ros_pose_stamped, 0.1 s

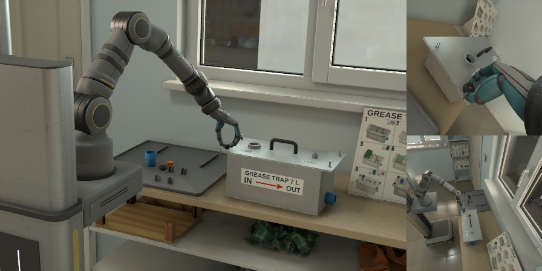R 498 -220 173, 1 0 -100, 20 -98 0, 21, tips 12 21 104, 18 56 105, 3 55 104. Base. Camera -1105 -834 692, 88 38 -28, 41 -91 3
pose: {position: {x: 0.4977, y: -0.2198, z: 0.1732}, orientation: {x: -0.995, y: -0.101, z: -0.003, w: 0.001}}
gripper: {position: 0.0215}
thumb: {thumb_x: 0.0121, thumb_y: 0.0214, thumb_z: 0.1045}
index: {index_x: 0.0179, index_y: 0.0561, index_z: 0.1053}
middle: {middle_x: 0.0035, middle_y: 0.0549, middle_z: 0.1045}
base: {forward: 0.0000, left: 0.0000, turn_left: 0.000}

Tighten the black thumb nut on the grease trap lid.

pose: {position: {x: 0.4988, y: -0.2192, z: 0.1737}, orientation: {x: -0.992, y: -0.124, z: 0.002, w: -0.002}}
gripper: {position: 0.0213}
thumb: {thumb_x: 0.0126, thumb_y: 0.0220, thumb_z: 0.1045}
index: {index_x: 0.0179, index_y: 0.0577, index_z: 0.1053}
middle: {middle_x: 0.0035, middle_y: 0.0556, middle_z: 0.1048}
base: {forward: 0.0002, left: 0.0000, turn_left: 0.000}
